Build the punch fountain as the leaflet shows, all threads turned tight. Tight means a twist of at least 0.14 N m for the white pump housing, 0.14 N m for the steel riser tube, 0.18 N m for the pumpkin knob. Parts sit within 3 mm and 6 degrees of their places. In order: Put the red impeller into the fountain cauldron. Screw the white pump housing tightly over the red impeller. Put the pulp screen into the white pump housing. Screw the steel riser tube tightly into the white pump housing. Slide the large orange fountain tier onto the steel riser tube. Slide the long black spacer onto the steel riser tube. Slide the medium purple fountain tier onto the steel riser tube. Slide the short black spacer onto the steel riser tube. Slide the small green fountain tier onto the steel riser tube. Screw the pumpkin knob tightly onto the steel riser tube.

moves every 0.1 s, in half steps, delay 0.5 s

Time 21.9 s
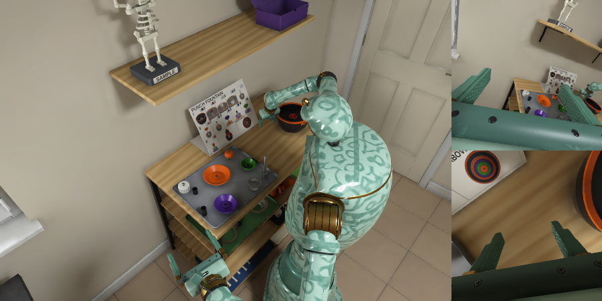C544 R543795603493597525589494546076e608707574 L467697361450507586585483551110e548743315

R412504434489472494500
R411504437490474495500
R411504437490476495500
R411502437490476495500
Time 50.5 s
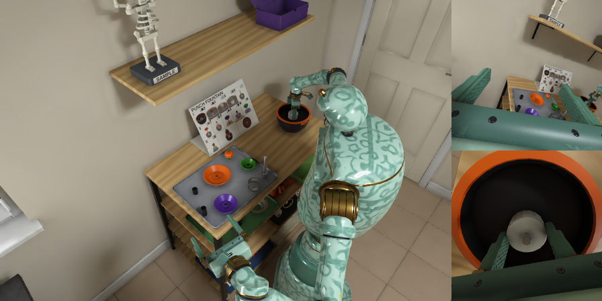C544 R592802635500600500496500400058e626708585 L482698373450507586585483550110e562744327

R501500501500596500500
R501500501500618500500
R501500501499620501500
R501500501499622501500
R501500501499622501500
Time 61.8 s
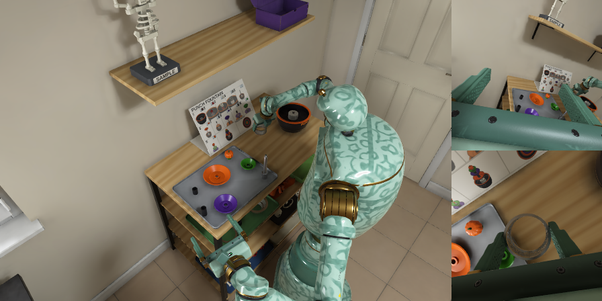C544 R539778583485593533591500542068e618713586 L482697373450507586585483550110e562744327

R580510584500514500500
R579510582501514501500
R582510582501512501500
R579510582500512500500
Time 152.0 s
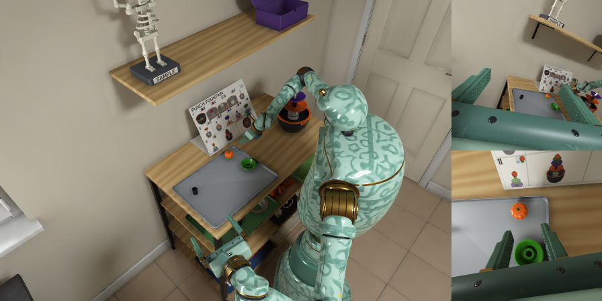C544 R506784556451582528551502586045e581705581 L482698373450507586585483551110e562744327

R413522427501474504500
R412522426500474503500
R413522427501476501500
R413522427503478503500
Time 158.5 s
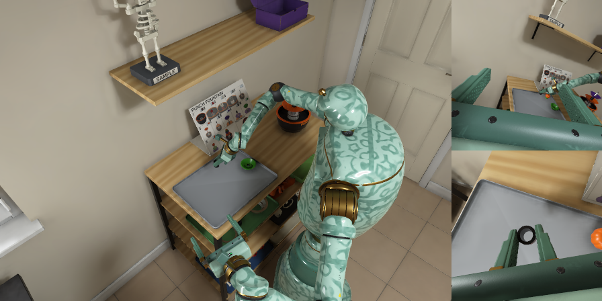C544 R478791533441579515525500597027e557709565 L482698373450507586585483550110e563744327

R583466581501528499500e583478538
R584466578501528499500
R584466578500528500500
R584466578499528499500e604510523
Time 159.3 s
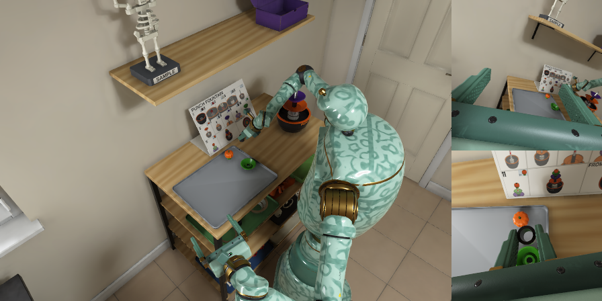C544 R513776565451579536559500580027e592701585 L482698373450507586585483550110e563744328

R584464578501528499500
R584464578501528499500
R582466577500528500500
R584466575500526500500e584524471
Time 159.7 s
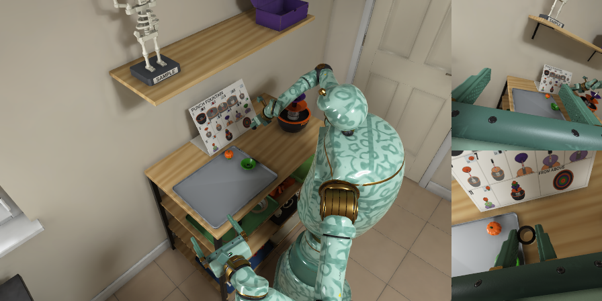C544 R530769582459580545574500567027e615703587 L482698373450507586585483550110e563744328

R585464577501526499500e572524470
R584464575501524499500e565524468
R582464577501524499500e554516470
R582464577500524500500e547516471
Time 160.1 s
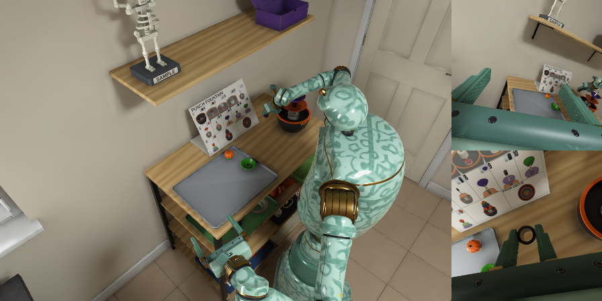C544 R548762597469580552586500551027e635706583 L482697373450507586585483550110e563744328

R584466575500522500500e540516472
R584466575500520500500e532510476
R581468572501520499500e528506480
R576474569501518499500e521508484
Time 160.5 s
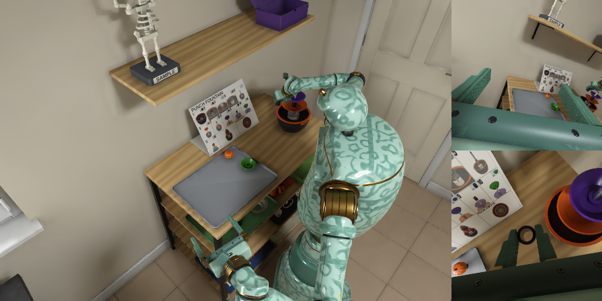C544 R565754613479579557594500535027e649711576 L482697373450507586585483550110e562744327

R555488553e513510488
R536504535
R516508515
R507504505
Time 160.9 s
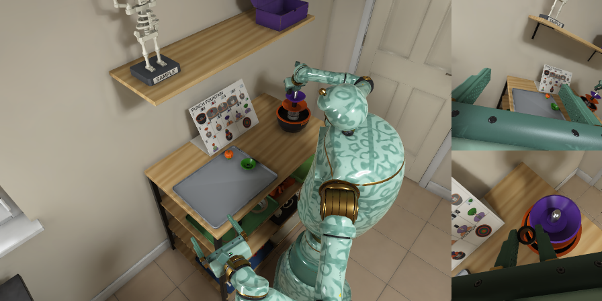C544 R583747629488580559598500520027e657713571 L482698373450507586585483550110e563744328

R500500500500502500500
hold
R499498499
R499500499
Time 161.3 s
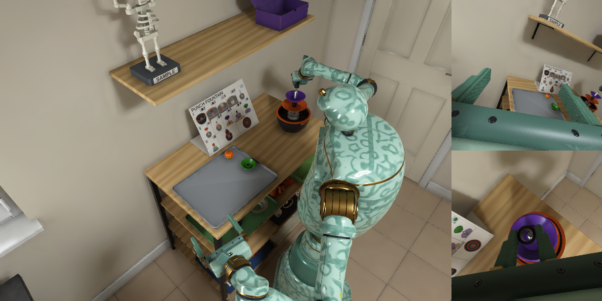C544 R592747637491580560599500516027e659715569 L482697373450507586585483550110e562744327

R500504500
R500508500
R501512501
R501512501
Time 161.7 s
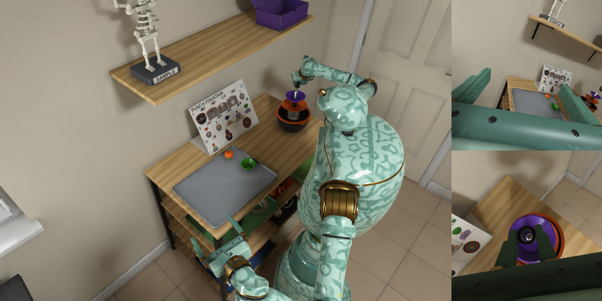C544 R592747637491580560599500515027e659715569 L482697373450507586585483550110e562744327

R500512500
R500510500
R501510499
R501512499
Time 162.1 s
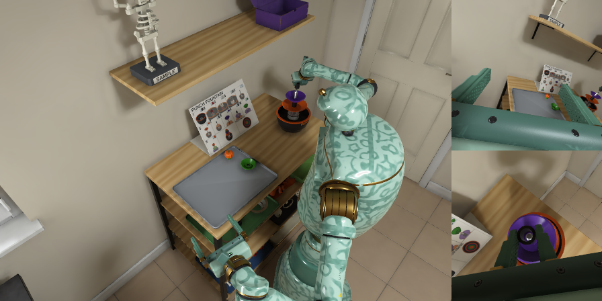C544 R591748637491580560599500515027e659715569 L482697373450507586585483550110e562744327

R500512500
R500512500
R500510500e499510499
R500510500
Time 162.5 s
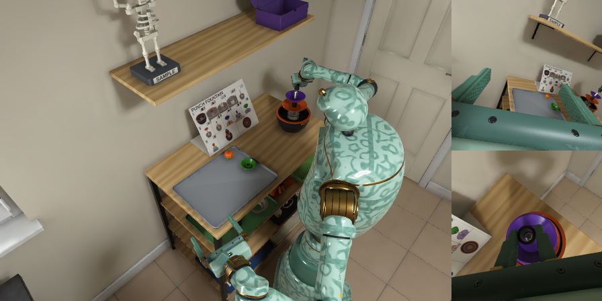C544 R592751637491580560599500515027e660715569 L482697373450507586585483550110e562744327

R500512500
R500512500
R501512499
R501512499500500500500
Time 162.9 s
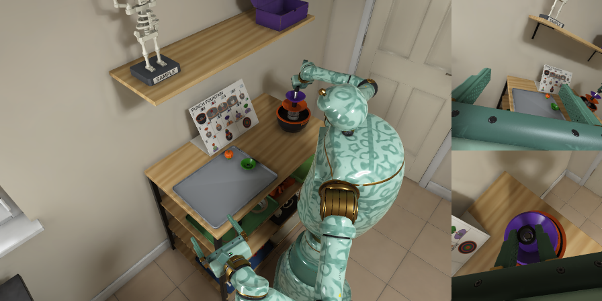C544 R592753637491580560599500515027e660716569 L482697373450507586585483550110e563744327

R501512499
R501510499
R501512499
R501512499
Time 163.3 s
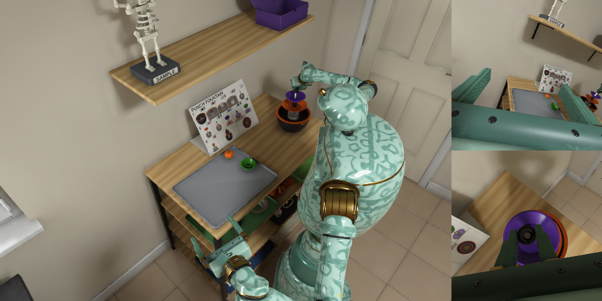C544 R591756637491580560599500515027e660716568 L482698373450507586585483550110e563744328

R503512500
R503510500
R501512499
R501512499
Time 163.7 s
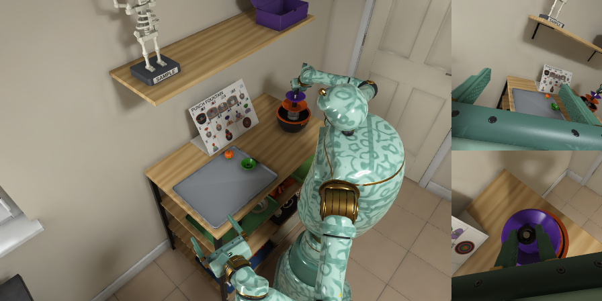C544 R591758637491579560599500515027e660717568 L482698373450507586585483550110e563744328

R501512499
R501510499
R501512499e499510499
R501512499
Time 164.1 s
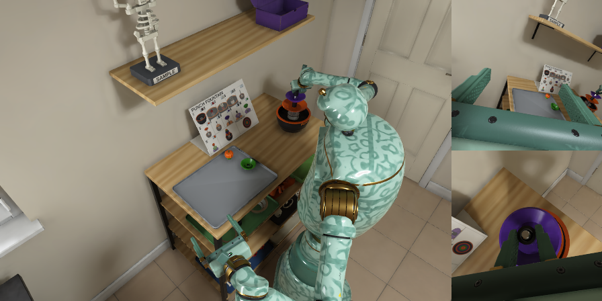C544 R591761637491579560599500515027e660717568 L482698373450507586585483550110e563744328

R501512499
R501510499
R501506499
R501500499
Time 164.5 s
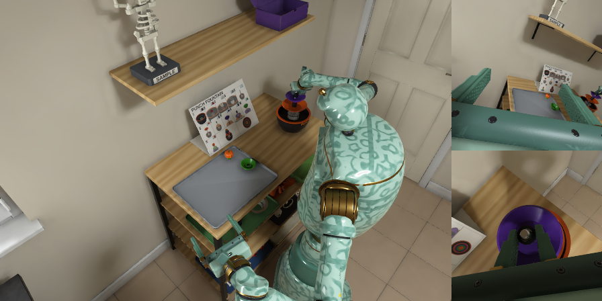C544 R591763637491579560599500515027e660717568 L482698373450507586585483550110e563744328

hold
hold
hold
hold
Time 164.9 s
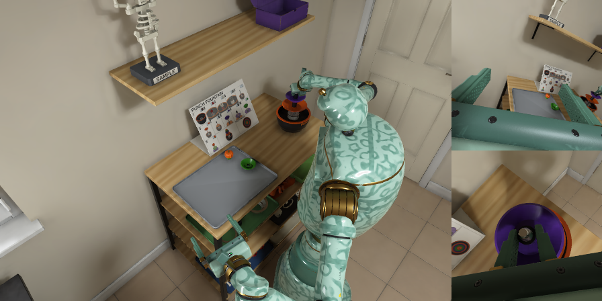C544 R591765637491579560599500515027e660718568 L482698373450507586585483550110e563744328

hold
R501500499500500500517
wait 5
R501494499
R500478494
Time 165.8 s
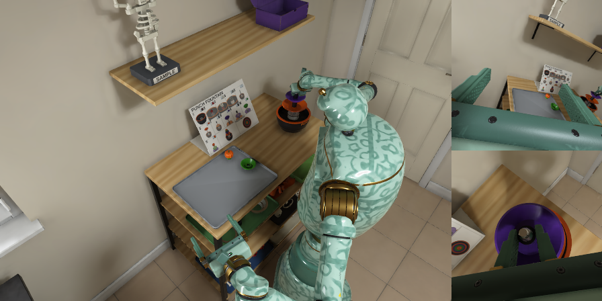C544 R591765637491579560599500516027e660718568 L482698373450507586585483550110e563744328

R501462489
R500444479e507492496
R489446467499496499500e507496496
R466480447497484497500e499498501
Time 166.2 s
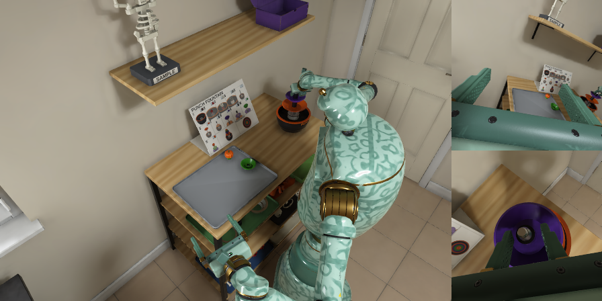C544 R592765637491579560599500515044e660718568 L482697373450507586585483550110e563744328

R440520430497472497500e494498505
R429540421496466496500e490500509
R431544420495464494540
R433542423496462496540
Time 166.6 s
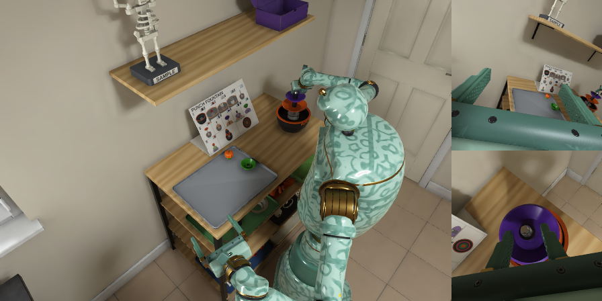C544 R592756633491579560599500516044e661716567 L482698373450507586585483550110e563744328

R436542426495460497540e478494517
R437540427493460495523e472500520
R439540429495462494500
R440538430496462496500
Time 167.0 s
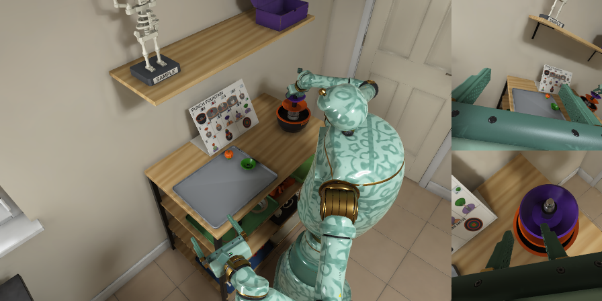C544 R579760619482581556594497535044e659716569 L482697373450507586585483550110e563743328

R443538433495462497500
R444536432495460497500e447470531
R444536432496460496500e436466533
R444536432495462494500e427472533
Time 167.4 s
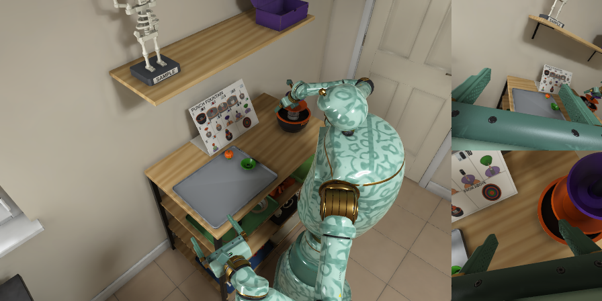C544 R566769604471584546580495559105e653714574 L482697373450507586585483550110e563744327

R443536430495462494500
R444538429495462497500
R443538428495462497500
R442540426496462496500
